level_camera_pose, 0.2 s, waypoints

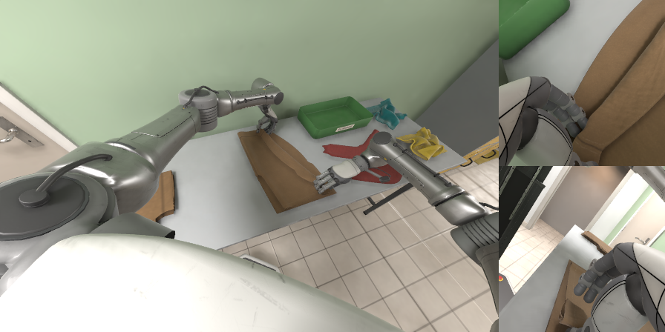R 311 618 320, -39 91 -13, -87 -41 -28, 40, tips 14 22 134, 25 79 135, 6 79 135, -11 80 131. L 72 618 663, -40 91 -13, -87 -42 -28, 40, tips 14 -23 134, 25 -79 135, 7 -79 135, -12 -79 131. Base. Head 20 54. Camera 1455, 0 82 58, 100 0 0
R578655330461591487413459472040t500500500i500500500m500500500r500500500 L518655416460591487413458472040t500500500i500500500m500500500r500500500 B500500500 E500500

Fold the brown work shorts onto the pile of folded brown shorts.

R580655331472596490409471471040m500501500 L521655416472595490409470471040m500499500r500499501
